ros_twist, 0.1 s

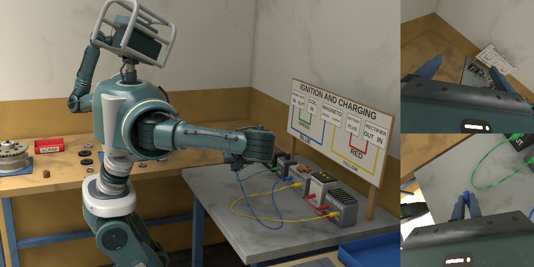R 418 -33 83, 18 59 -79, 95 -30 0, 13. L 173 415 463, 96 -5 -29, 8 -91 41, 110. Base. Camera -214 -1315 732, 33 88 -34, 94 -34 3

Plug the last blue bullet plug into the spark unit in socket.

right_twist: {linear: {x: 0.075, y: 0.099, z: 0.026}, angular: {x: -0.01, y: 0.01, z: -0.72}}
right_gripper: {position: 0.001}
left_twist: {linear: {x: 0.000, y: 0.000, z: 0.000}, angular: {x: 0.00, y: 0.00, z: 0.00}}
left_gripper: {position: 0.110}
cmd_vel: {linear: {x: 0.000, y: 0.000}, angular: {z: 0.00}}
